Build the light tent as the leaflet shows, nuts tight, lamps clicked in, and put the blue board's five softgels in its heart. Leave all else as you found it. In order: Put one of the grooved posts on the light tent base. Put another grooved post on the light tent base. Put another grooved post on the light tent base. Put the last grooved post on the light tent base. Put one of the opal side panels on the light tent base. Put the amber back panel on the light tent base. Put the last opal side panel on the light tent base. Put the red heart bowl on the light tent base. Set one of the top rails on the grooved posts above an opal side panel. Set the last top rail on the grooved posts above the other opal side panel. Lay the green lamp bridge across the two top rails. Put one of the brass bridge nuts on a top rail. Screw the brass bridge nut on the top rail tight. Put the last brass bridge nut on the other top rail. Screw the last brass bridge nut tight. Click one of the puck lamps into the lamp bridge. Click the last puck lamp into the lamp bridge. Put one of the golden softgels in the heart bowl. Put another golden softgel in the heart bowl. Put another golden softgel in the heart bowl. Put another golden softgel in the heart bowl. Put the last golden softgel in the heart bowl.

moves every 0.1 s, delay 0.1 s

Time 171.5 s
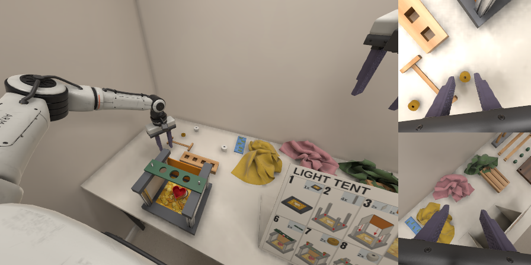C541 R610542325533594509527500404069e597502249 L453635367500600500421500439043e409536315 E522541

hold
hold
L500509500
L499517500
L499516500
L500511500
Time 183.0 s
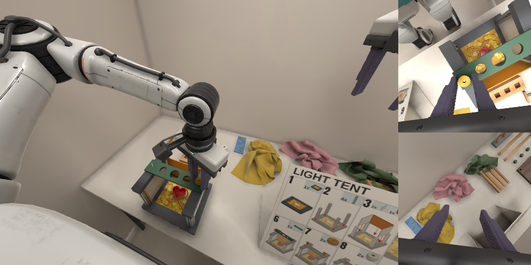C541 R609542325533594509527500404069e597502249 L497598298500600500415500552032e426513316 E522541

L500500500500445500500
L500500500500445500500
L500500500500445500500e501489496
L500500500500449500468
L500500500500468500500
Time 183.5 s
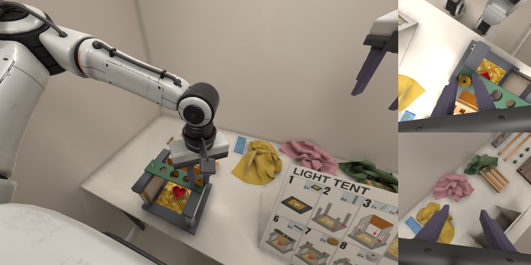C541 R609542325533594509527500404069e597502249 L497598299500600500412500453032e427508313 E522541

hold
hold
L500499500500500500500
hold
L500500500500504500500
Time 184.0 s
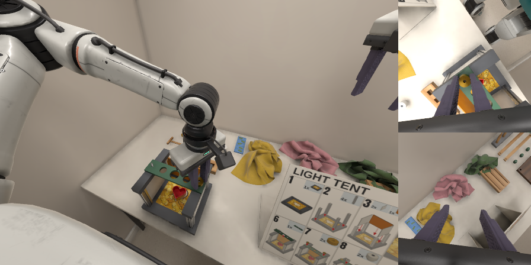C541 R609542325533594509527500404069e597502249 L497598298500600500422499437024e427507313 E522541

L500500500500524500500
L500500500500544500500e498507503
L500500500500553500500
L500500500500555500500
L500501500500555500500e498508503
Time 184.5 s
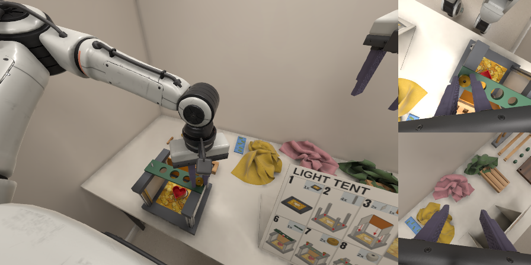C541 R609542325533594509527500404069e597502249 L497598298500600500400500499024e426512315 E522541

L500501500500555500500
L500501500500555500500
L500501500500555500500e499508503
L500501500500556500500
L500501500500556500500
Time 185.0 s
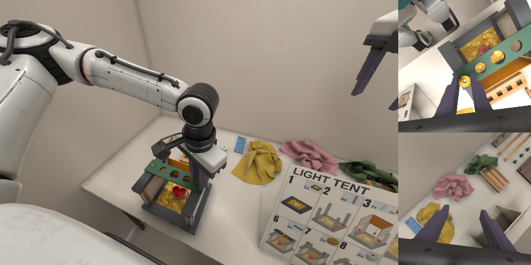C541 R609542325533594509527500404069e598503249 L497598299500600500449500586024e425517317 E522541

L500501500500555500500e500505501
L500501500500555500500
L500501500500555500500
L500501500500555500500
L500501500500555501500e501505502
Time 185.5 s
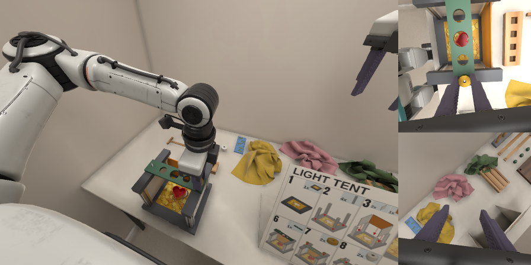C541 R610542325533594509527500404069e597502249 L497598299500600500550500586024e425521318 E522541

L500501500500555500500
L500501500500555500500
L499501500500555500500e500505501
L500501500500555500500
L500501500500556500500
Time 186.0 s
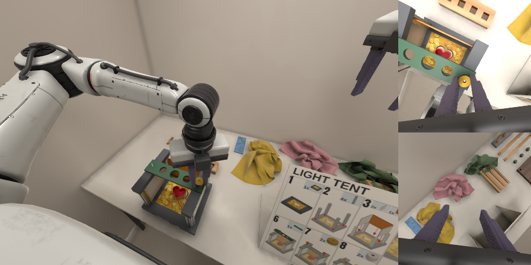C541 R609542325533594509527500404069e598503249 L497598298500600500600500499024e425524318 E522541

L500500501500556500500e500505501
L500500501500555500500
L500500500500555500500
L500500500500555500500e499505501
L500500500500555500500
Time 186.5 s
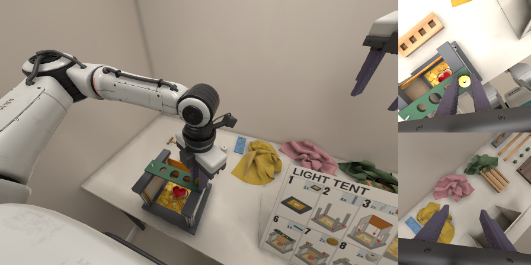C541 R609542325533594509527500404069e598503249 L497598298500600500548500412024e425527319 E522541

L500500500500551500510
L500500500500532500508e500500500
hold
hold
L500500500500500500500
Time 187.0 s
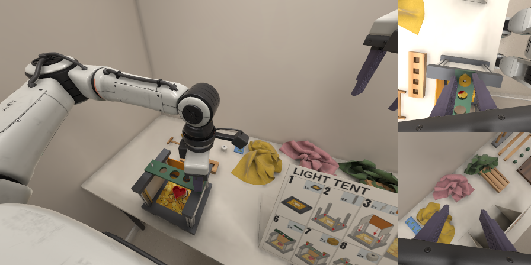C541 R610542325533594509527500404069e597502249 L497598299500600500490500401034e425527319 E522541

hold
hold
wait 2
L500500500500477500500
L500500500500453500500
L500500500500445500500e500494499
